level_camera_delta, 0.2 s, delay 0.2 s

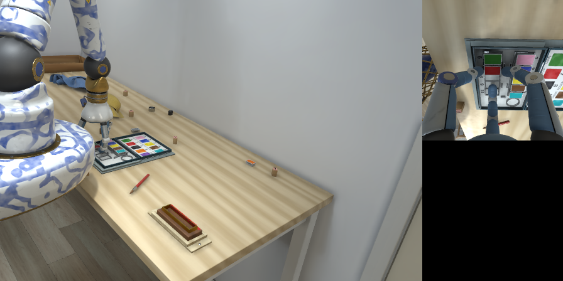R -301 489 984, 0 100 -1, 97 1 24, 37, tips 0 -28 146, 23 14 146, -21 12 146. Base. Camera 517, 5 40 92, 99 -12 0

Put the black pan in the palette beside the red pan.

R495466533500523500507t500497500i503502501m496502500 B500500500
